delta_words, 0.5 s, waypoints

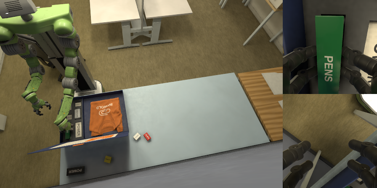R -838 1329 450, -4 99 -13, 63 13 77, 57, tips 18 -37 146, 18 37 146, -18 37 147, -18 -37 147. L -635 1413 296, -19 98 -3, 97 19 18, 31, tips 18 23 146, 18 -24 146, -18 -24 146, -18 23 146. Base. Camera 1459, 2 91 42, 100 -2 0

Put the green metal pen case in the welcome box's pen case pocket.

R right 0 open 1t500499500i500501500m500500500r500500500 L down 6 tipaway 0 close 15t500487496i500515496m500516495r500484495 B500500500
